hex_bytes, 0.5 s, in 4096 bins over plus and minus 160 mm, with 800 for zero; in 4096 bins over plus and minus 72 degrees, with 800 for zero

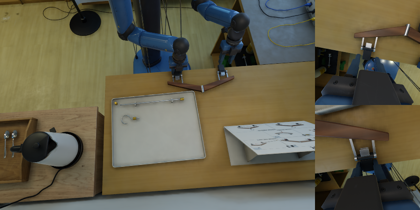R 94 882 500, 0 100 0, -100 0 -9, 35. L 353 819 521, 2 97 -25, -100 0 -9, 43. Base. Camera 897, -2 95 32, 100 2 0

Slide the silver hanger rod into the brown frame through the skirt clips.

8148136F785A8468008B58868EF7FE8237F1776AC3800800800
